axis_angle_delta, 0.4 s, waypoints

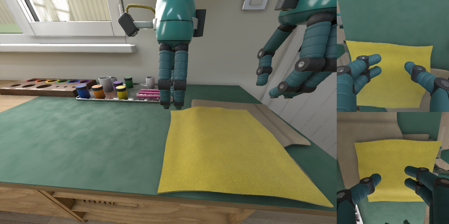R 399 -193 146, 1 1 -100, -100 7 -1, 38, tips 0 -28 146, 12 27 147, -12 27 147. L 411 -11 116, 1 0 -100, 100 -9 1, 38, tips 0 28 145, 12 -27 146, -12 -27 147. Base. Head 0 33. Camera 197 0 214, 84 0 -55, 0 -100 0

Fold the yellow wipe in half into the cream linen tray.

right position: -0.2 -1.3 -0.1; rotation: -0.16 0.70 -0.70 0.5; thumb: 0.0 0.0 0.0; index: 0.0 0.1 0.0; middle: 0.0 0.0 0.1
left position: -0.1 -1.0 -0.2; rotation: 0.27 0.40 -0.88 0.2; gripper: 3.8; thumb: 0.0 0.0 0.0; index: 0.0 -0.1 0.1; middle: 0.0 0.0 0.0
base: 0.0 0.0 0.0
